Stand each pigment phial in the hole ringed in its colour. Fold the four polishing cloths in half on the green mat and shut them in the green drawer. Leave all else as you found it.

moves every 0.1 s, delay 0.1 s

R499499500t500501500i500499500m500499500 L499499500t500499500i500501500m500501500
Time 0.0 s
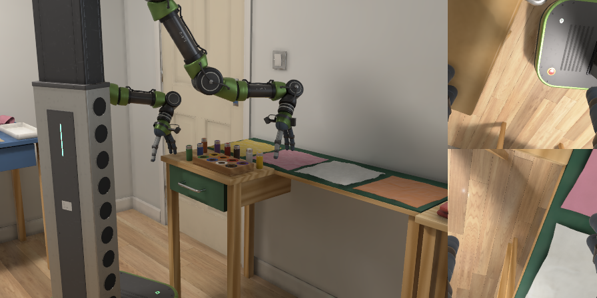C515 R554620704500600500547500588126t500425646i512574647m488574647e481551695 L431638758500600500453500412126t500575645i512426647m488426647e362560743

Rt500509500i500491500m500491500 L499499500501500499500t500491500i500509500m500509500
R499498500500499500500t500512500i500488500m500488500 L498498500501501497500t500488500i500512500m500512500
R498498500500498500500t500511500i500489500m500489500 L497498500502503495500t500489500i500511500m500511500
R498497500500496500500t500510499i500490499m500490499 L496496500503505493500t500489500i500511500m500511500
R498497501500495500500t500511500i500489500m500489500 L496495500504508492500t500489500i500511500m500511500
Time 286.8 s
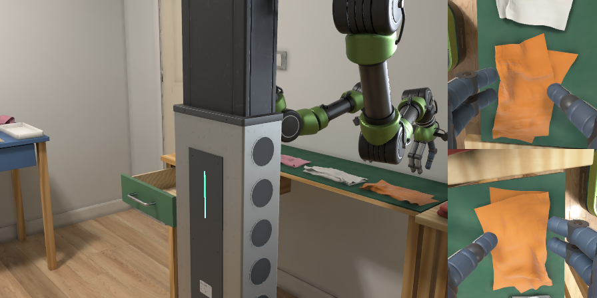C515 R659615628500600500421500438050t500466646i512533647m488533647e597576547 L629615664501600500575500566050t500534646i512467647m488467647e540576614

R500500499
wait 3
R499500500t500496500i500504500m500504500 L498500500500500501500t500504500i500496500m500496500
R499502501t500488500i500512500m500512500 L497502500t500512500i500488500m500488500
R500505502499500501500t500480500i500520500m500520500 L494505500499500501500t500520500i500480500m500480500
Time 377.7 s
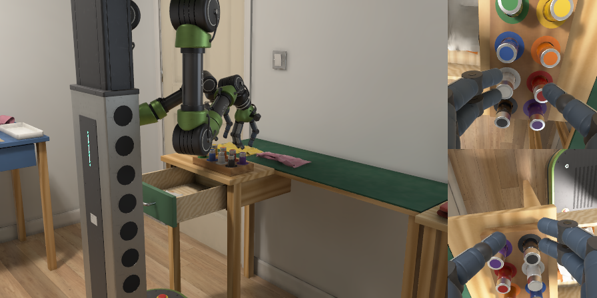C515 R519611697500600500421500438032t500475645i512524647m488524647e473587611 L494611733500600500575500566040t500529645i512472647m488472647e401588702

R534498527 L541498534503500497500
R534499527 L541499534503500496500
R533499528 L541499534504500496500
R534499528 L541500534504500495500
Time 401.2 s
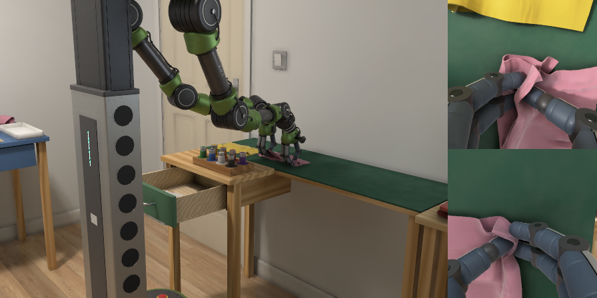C515 R566642736502600501421502438000t500484642i512496642m488497643e502576655 L545641774499600499575502566000t500506640i512493643m488495644e456570727

R499503499 L500501501
R499500499 L500498501
R499495499 L500493501
R500488499 L500487501m500521489
R500481500 L500480500500500499500
R501475500501500499500 L499475499i500515493
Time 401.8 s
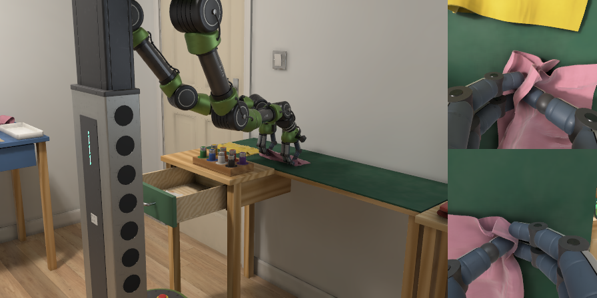C515 R566640736501600500421501438000t500484642i512496642m488497644e502576655 L545639774498600499575502566000t500506640i512493643m488496645e455570727

R501473501 L498473499501500498500
R502473501 L498473499502500498500
R503473502501500499500 L498473499502500498500
R504473503502501498500 L498473499502500498500
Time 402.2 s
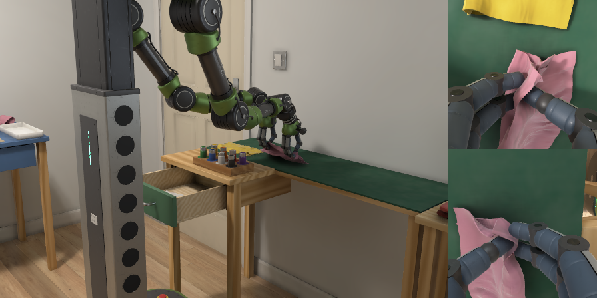C515 R567632736502600501422502438000t500484642i512496642m488497644e501576654 L545631774500600500575500566000t500506640i512494643m488496645e453572726

R504473503 L497473498502500497500
R504473503502500498500 L497474498502500497500
R503473502502500498500 L496474498502500497500
R504473502 L497473498502500497500
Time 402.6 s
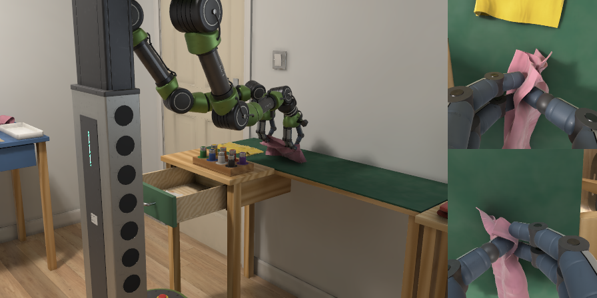C515 R568624738504600503421505439000t500484642i512496642m488497644e502576655 L544623774503600502575496566000t500506640i512494643m488496645e451573725

R503474502501500498500 L497473498503500498500
R504474503501500498500 L497474498503500498500
R503476502501500498500 L497476498502500498500
R503478502502500498500 L497478499502500498500
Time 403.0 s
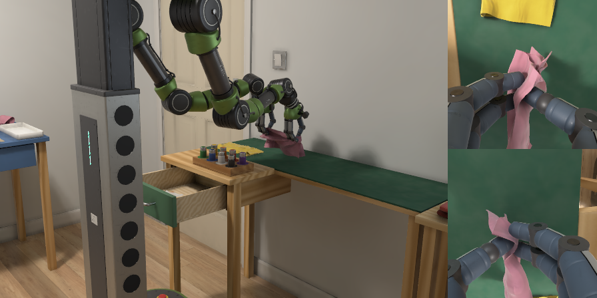C515 R570615739506600505421507439000t500484642i512496642m488497644e503575656 L544615774506600505575492566000t500506640i512494643m488496645e450574723

R502482501 L498482499
R501487501 L498487499501500499500
hold
R500496500
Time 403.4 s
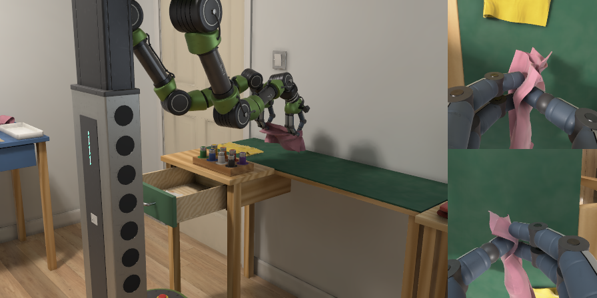C515 R571610739507600506421509439000t500484642i512496642m488497644e503575656 L543610773508599507575490566000t500506640i512494643m488496645e449575723

hold
hold
hold
hold
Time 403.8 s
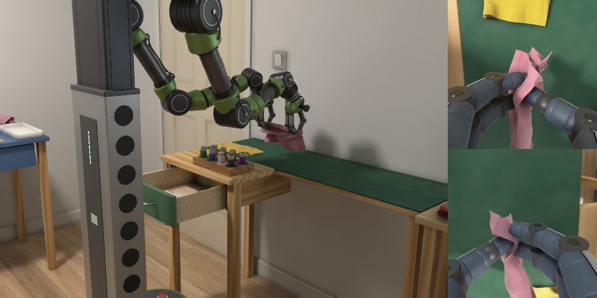C515 R571610739507600506422509439000t500484642i512496642m488497644e503575657 L543609773508599507575490566000t500506640i512494643m488496645e449575723

hold
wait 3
R500500500 L500500500
R501502501 L500502500
R502504502 L501505501
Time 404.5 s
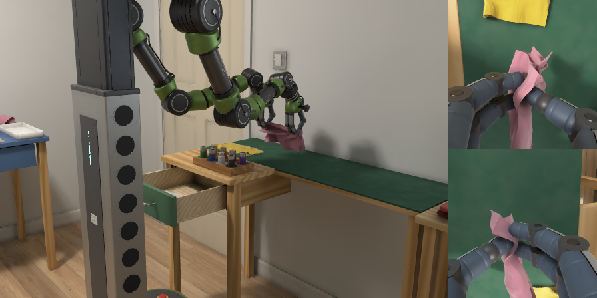C515 R571610739507600506422509439000t500484642i512496642m488497644e503575657 L543609773508599507575490566000t500506640i512494643m488496645e449575723

R504507503 L502508502
R505510504 L504511503
R507513506 L505514504499500500500
R507515506 L505517504
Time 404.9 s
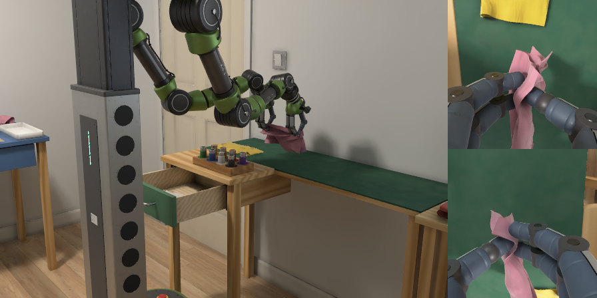C515 R572612740507600506422509439000t500484642i512496642m488497644e504574657 L544612774508599507575490566000t500506640i512494643m488496645e449575723

R507517506 L505519505499501501500
R504518503 L505520504
R500519500501500499500 L505519503
R496519497 L503519501499500501500
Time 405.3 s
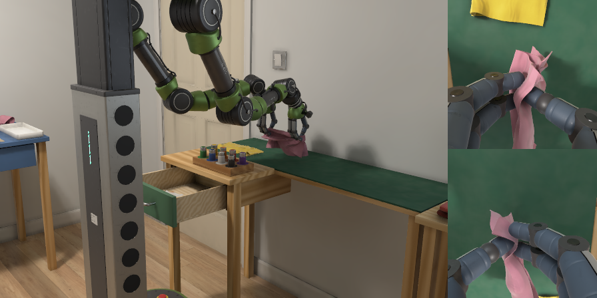C515 R574617742507600506421509439000t500484642i512496642m488497644e506573659 L546617776507600505575491565000t500506640i512494643m488496645e451573725

R492519494 L500520500
R491517493 L497520498
R490517491 L494520496
R489517491 L493519494
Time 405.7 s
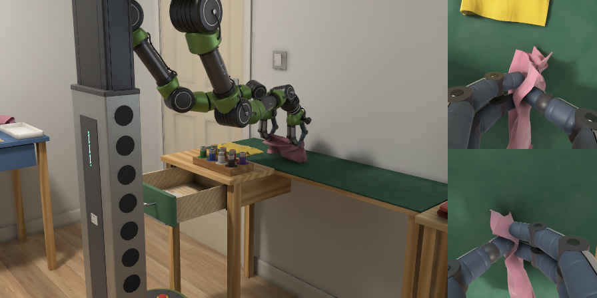C515 R573623741508599507422510439000t500484642i512496642m488497644e504575657 L547624776506600504575493565000t500506640i512494643m488496645e452573725

R489516491 L492519493499500501500
R488516491 L491518493
R488515490 L490518492
R488515490 L489517491499500501500
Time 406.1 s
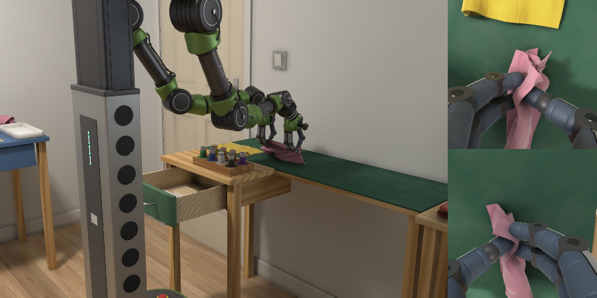C515 R570629739508599507422510439000t500484642i512496642m488497644e501577654 L545630774505600504575494565000t500506640i512494643m488496645e450574724

R488515489 L489516491
R488514490 L489514491
R488513490 L489514491499500501500
R488511491 L489512491
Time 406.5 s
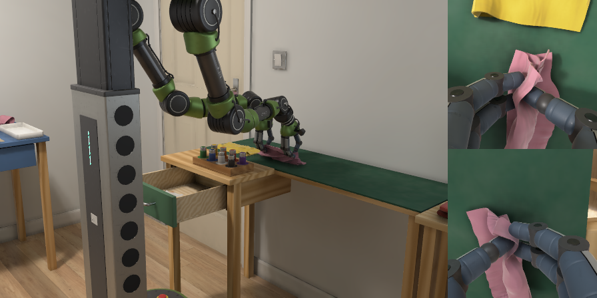C515 R566634736508599507422510439000t500484642i512496642m488497644e498579650 L542636772504600503575495565000t500506640i512494643m488496645e447576722

R490508492 L491509492
R492506493 L493507494
R494503495 L494504496
R496502497
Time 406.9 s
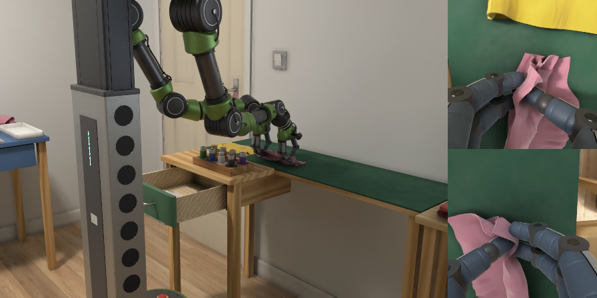C515 R563637733508599507422510439000t500484642i512496642m488497644e496581647 L539639769504600502575496566000t500506640i512494643m488496645e445577721

hold
L499500499
hold
R499499499500500499500
hold
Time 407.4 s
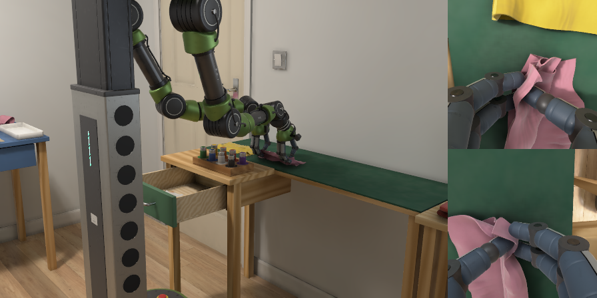C515 R562637733508599507422510439000t500484642i512496642m488497644e495581647 L538640769504600502575496566000t500506640i512494643m488496645e444578721

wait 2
Lt500482490i500514493
Lt500489495i500508497m500512494
Lt500503502i500496501m500497499
Lt500514505i500488503m500486502
Lt500516505i500486503m500483501
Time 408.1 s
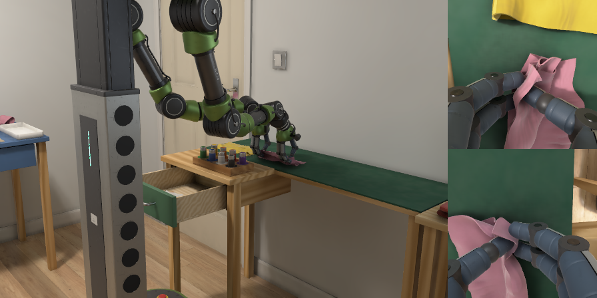C515 R562637732509599507422511439000t500484642i512496642m488497644e495581646 L538640769504600502575496566000t500506641i512493644m488495645e444578721

Lt500515504i500488503m500485502
Lt500506501i500494501m500493500
Li500498500m500498500
Lt500499500
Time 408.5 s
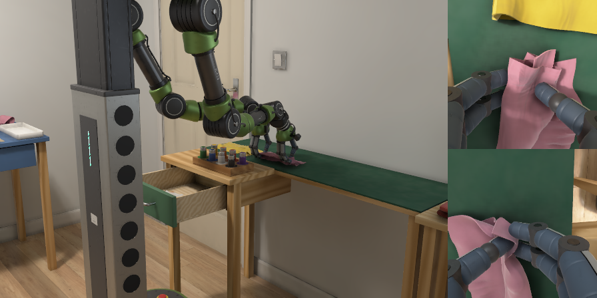C515 R562637732509599507422511439000t500484642i512496642m488497644e495581646 L538640769503600502575496566025t500522645i512480647m488479646e444578721

hold
Lt500497500i500502500m500502500
Lt500493498i500506499m500505499
Lt500490497i500508498m500507498
L499498499t500493498m500505499
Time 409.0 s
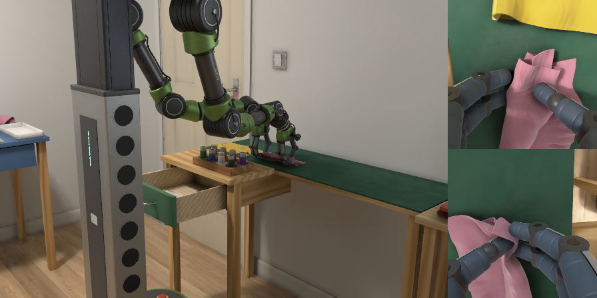C515 R562637732509599507422511439000t500484642i512496642m488497644e495581646 L538640769503600502575496566021t500519645i512481646m488481646e444578721

L499496499t500498500i500503500
L499494499t500501501i500500501m500500501
L499493500t500502501
L499492500
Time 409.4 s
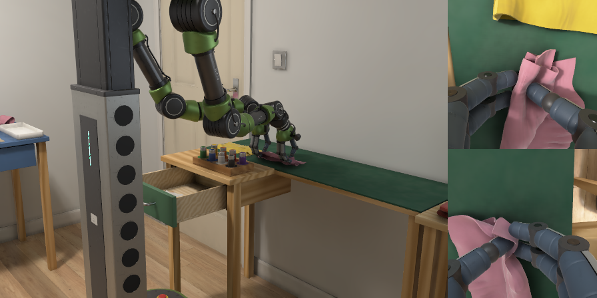C515 R562637732509599507422511439000t500484642i512496642m488497644e495581646 L538639769503600502575496566010t500513644i512487645m488485645e444578721

L499492500
L500493499t500507502i500494501m500495501
L499494499
Lt500506501
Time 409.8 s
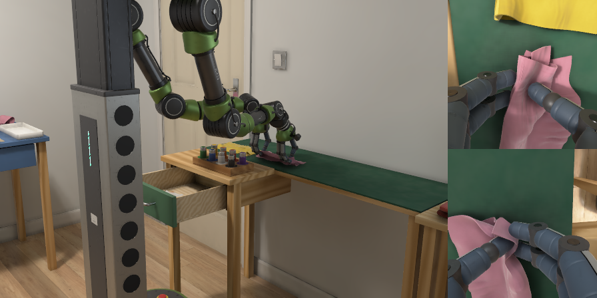C515 R562637732509599507422511439000t500484642i512496642m488497644e495581646 L538637769504600502575496566013t500515644i512485646m488484646e444578720

hold
hold
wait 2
Lt500495500i500505500m500505500
hold
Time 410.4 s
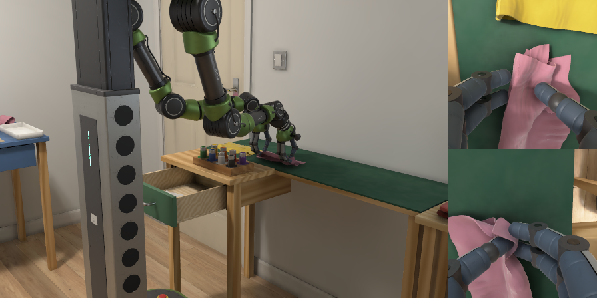C515 R562637732509599507422511439000t500484642i512496642m488497644e495581646 L538636769503600502575496566024t500521645i512480647m488480647e444578720

Lt500495500i500505500m500505500
Lt500495500i500506500m500505500
Lt500495500i500505500m500505500
Lt500495500i500506500m500505500
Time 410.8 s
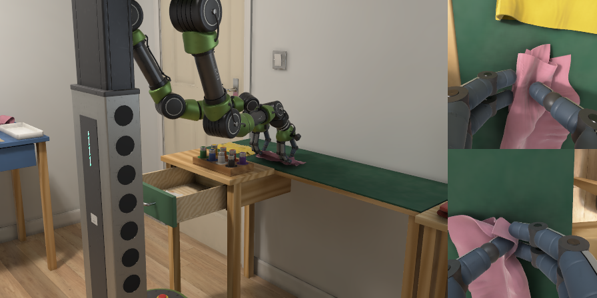C515 R562637732509599507422511439000t500484642i512496642m488497644e495581646 L538636769503600502575496566012t500515645i512487647m488486647e444578720

Lt500495500i500506500m500506500
Lt500495500i500506500m500506500
Lt500495500i500506500m500506500
Lt500495500i500506500m500506500
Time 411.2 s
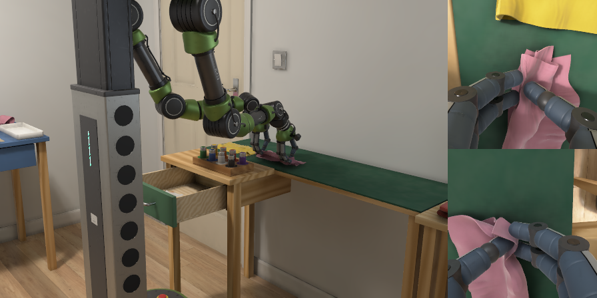C515 R562637732509599507422511439000t500484642i512496642m488497644e495581646 L538636769503600502575496566000t500509646i512493647m488492647e444578720

Lt500495500i500506500m500506500
Lt500494499m500506499
Lt500493497i500507497m500506497
Lt500480489i500517491m500516492
Lt500470481i500525485m500524486
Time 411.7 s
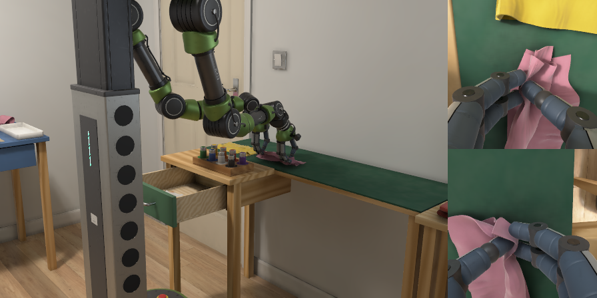C515 R562637732509599507422511439000t500484642i512496642m488497644e495581646 L538636769503600502575496566000t500508647i512495649m488495648e444578720

Lt500467478i500527483m500527484
Li500527484
Lt500469479
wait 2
R500498500 L500498500
R501496501 L500496500
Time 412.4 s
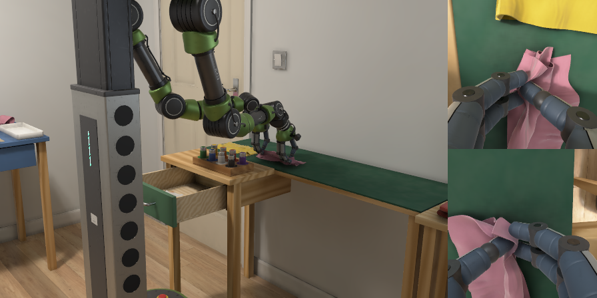C515 R562637732509599507422511439000t500484642i512496642m488497644e495581646 L538636769503600502575496566000t500506646i512497647m488497647e444578720

R502492502 L500492500
R503489503 L501489501
R504486503500500501500 L501487501
R505485504 L501487501501500500500
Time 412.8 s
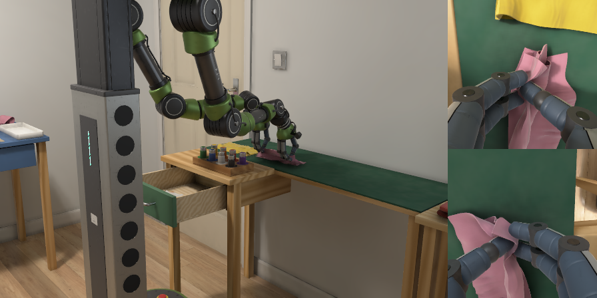C515 R563635733509599507422511439000t500484642i512496642m488497644e495581647 L538634769504600502575496566000t500506646i512497647m488497647e444578721

R505485504499500501500 L500486501
R505485504499500501500 L501486500501500499500
R505484504499500501500 L501486500501500499500
R505485504499500501500 L501486500
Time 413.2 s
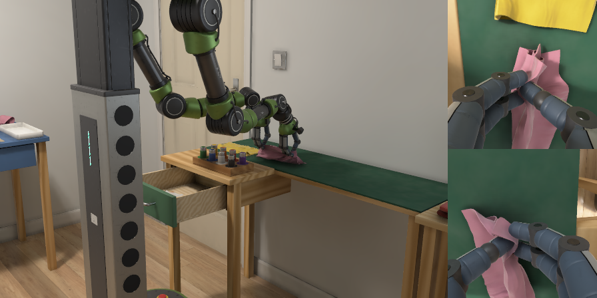C515 R565631735507600506422509439000t500484642i512496642m488497644e497580649 L539630770504600503575495566000t500506646i512497647m488497647e444578721

R505485504499500501500 L501486501
R505485504499499501500 L501486501501500499500
R504488503 L500489501
R503491502 L500492500
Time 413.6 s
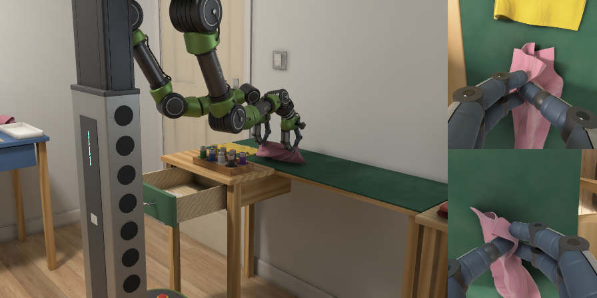C515 R567626736506600505422508438000t500484642i512496642m488497644e499578652 L539626770505600504575494565000t500506646i512497647m488497647e445578721

R501494501500500501500
hold
hold
hold
